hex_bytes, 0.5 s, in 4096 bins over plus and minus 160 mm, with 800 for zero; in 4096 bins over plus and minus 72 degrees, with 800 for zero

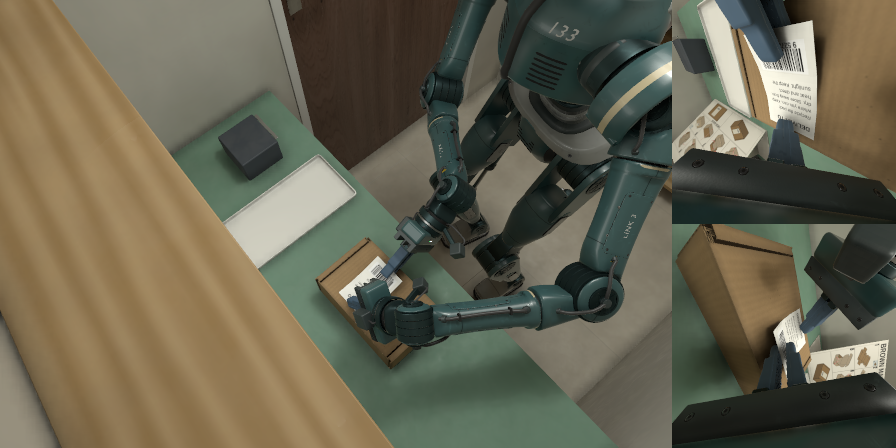R 11 958 352, -65 53 -55, -41 -85 -34, 8. L -64 963 288, -53 74 41, 26 60 -75, 0. Base. Camera 1060, -9 90 44, 99 10 0

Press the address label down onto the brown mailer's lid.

8007F97EB800800800EA9800800800800800800FF8800800800
